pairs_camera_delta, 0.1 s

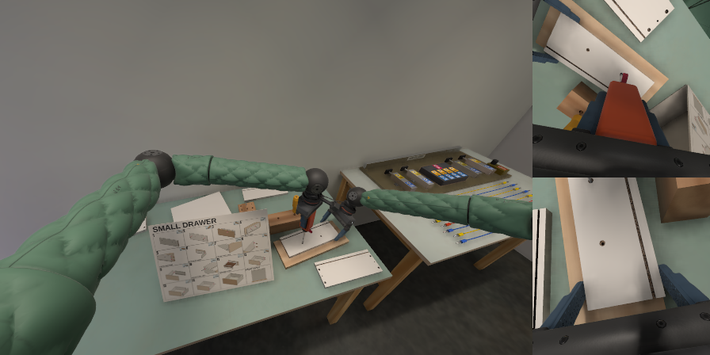R 307 251 908, -46 80 39, -37 -57 73, 100. L 164 175 753, 1 78 62, -70 45 -55, 42. Base. Camera 800, 0 -78 -62

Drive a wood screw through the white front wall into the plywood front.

R: position x=+0 y=+0 z=+0 rotation rx=+0.0 ry=+0.1 rz=+0.1 grip=-10 | L: position x=+0 y=+4 z=+2 rotation rx=+0.1 ry=+0.0 rz=+0.1 grip=-10 | base forward=+0 left=+0 turn_left=+0.0
